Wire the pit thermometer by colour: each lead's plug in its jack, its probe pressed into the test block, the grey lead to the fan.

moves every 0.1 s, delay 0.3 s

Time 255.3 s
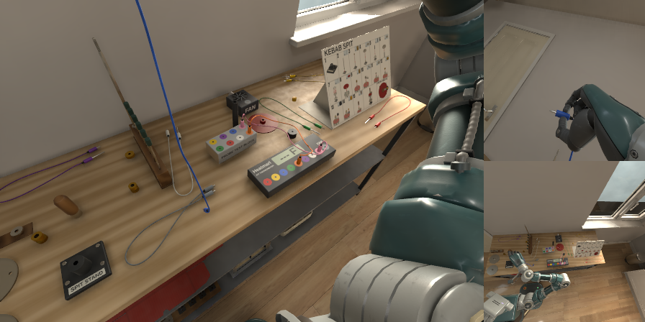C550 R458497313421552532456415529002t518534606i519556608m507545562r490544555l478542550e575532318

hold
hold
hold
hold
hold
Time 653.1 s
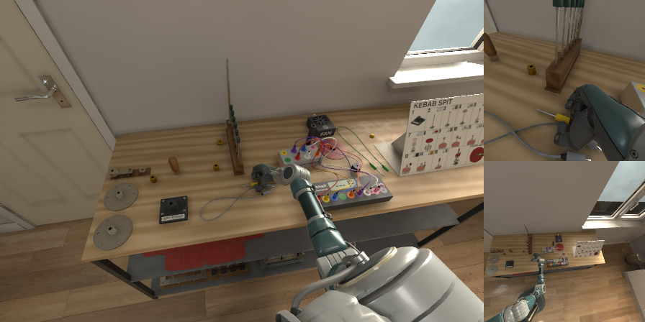C550 R508685378449586492483499598015t517526606i517568608m506544574r490540566l479539560e550632278

R499500498
hold
Rt501505500i501495500
hold
Rt500504500
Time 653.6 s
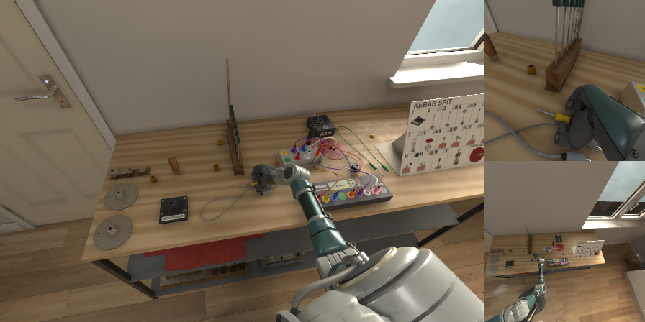C550 R508685378449586492483499598015t517526606i517568608m506544574r490540566l479539560e550632278

Ri500495500
Rt499501500i500495500
Rt499502500i500495500
Rt500503500i501495500
Rt500504500i501495500
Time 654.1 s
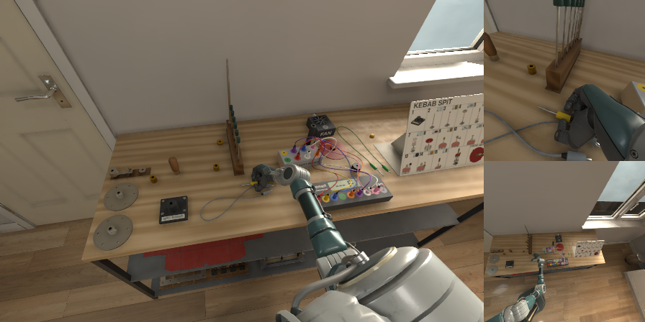C550 R508686378449586492483499598008t518530606i518563608m506544574r490540566l479539560e550633278

Rt500504500i501495500
Rt500502499i500498498
Rt500508496i501492495m500500498r500500498l500500498
Rt501514492i502487491m500500497r500500497
Rt501516492i503485491m500500497l500500497
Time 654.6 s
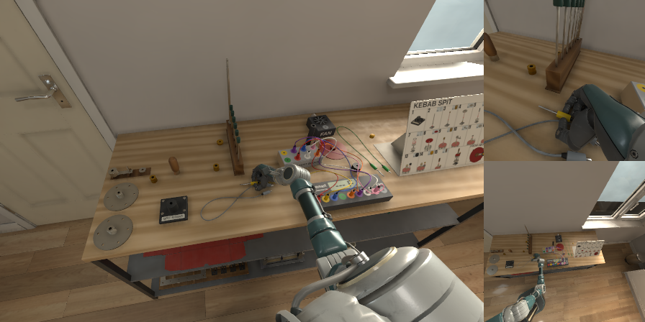C550 R508685378449586492483499598002t518533607i519556609m506544574r490540566l479539560e550633278

Rm500500497r500500497
Rt501512494i501487493m500500497r500500497l501501497
Rt502513494i502487492m500500497r500500497
Rt502514493i503485491m500500497r500500497l501501498
R500500499t502516491i503484489m500500497r500500497l500500498
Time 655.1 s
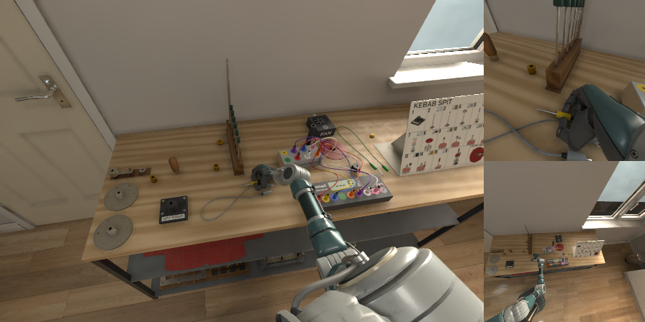C550 R508686378449586492483499598001t517534606i519556608m506544571r490540563l479539557e550632278

Rm500500497l500500498
Rm500500497r500501497l500500498
Rm500500497l500501498
hold
hold
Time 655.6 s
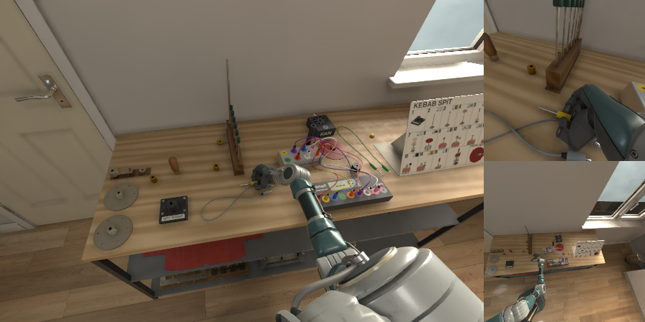C550 R508685378449586492483499598001t518534606i519556609m506544566r490540559l479540553e550632278

R499498499m500501499r499501499l500501499
R500495499500499499500
R501490499500499498500t502514493i503485491r500502499
R503484500500499497500t501510495i502490494
R504479500501498495500t501508496i502491495r500502499
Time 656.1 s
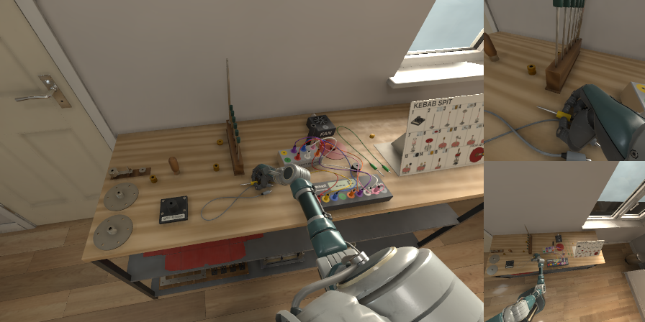C550 R508685378449586492483499598001t518534606i519556609m506545563r490541556l478542551e550632278

R506478500502498494500
R505483500501498494500t501508496
R503488500501499496500
R501493500501499498500
hold
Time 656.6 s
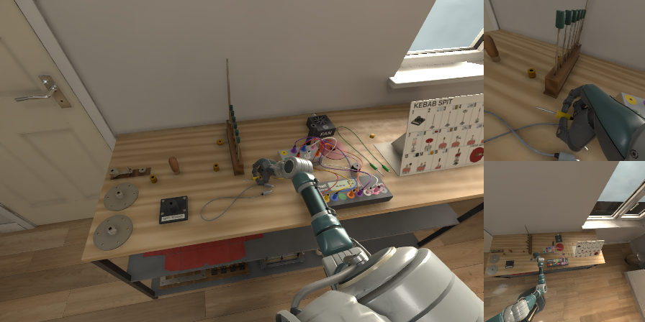C550 R510677378457590491480500598001t517534607i521556609m506545562r490544555l478542551e554631278

hold
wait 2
R501503502499500501500
R503508505499500503500
R505514510499500505500
R506517513499500506500
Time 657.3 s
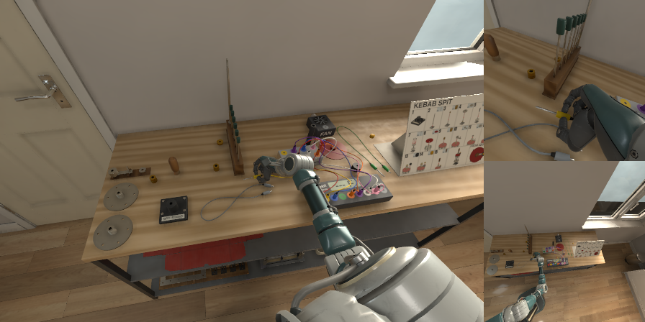C550 R511675378459591491479500598001t517534607i521556609m506545562r490544555l478542551e555631279

R505515512499500506500
R504511508499501505500
R502505503
hold
hold
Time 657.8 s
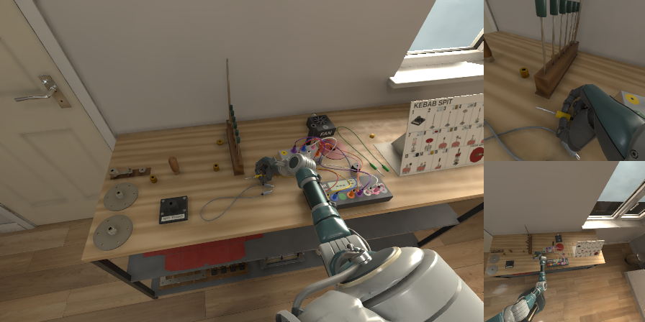C550 R513683384451586489479500598001t517534607i521556609m506545562r490544555l478542551e552629284

hold
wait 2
R500501499
R500502499
R500504499
R500504499
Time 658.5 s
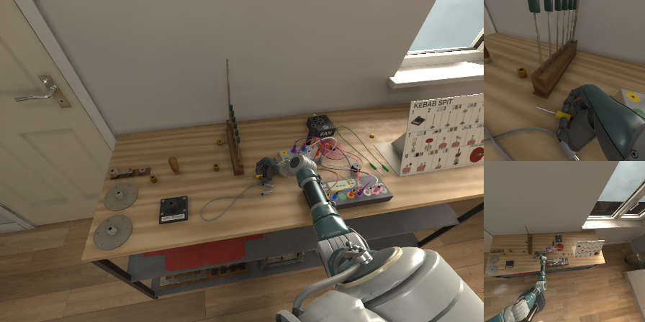C550 R513683385449586489479500598001t517534607i521556609m506545562r490544555l478542551e552629286

R500505498500499500500
R500505498
R500498499500500500500t500510495i500490494
Ri500489493
hold
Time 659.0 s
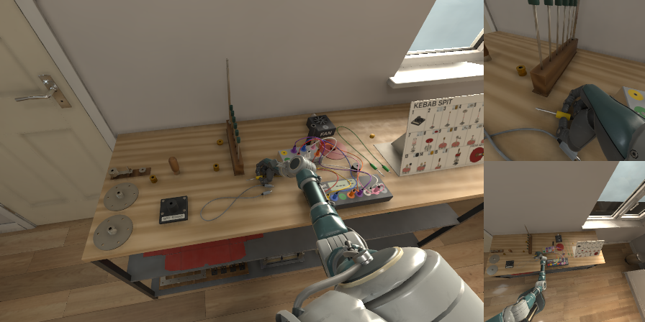C550 R513686385449586489479500598001t518534607i521556609m506545562r490544555l478542551e551629287

hold
hold
hold
Rt501507497i500492496
Rt500502499i500498499
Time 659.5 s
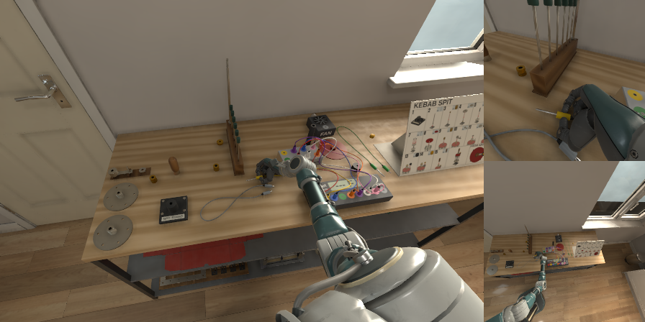C550 R514685385449586489479500598001t517534607i521556609m506545562r490544555l478542551e551629286

Rt500499500i500501500
Rt500498500i500502500
Rt500497500i500502500
Rt500497500i500503499
Rt500496500i499506499m500499503r500499502l500499501
Rm500499506r500497504l501497503
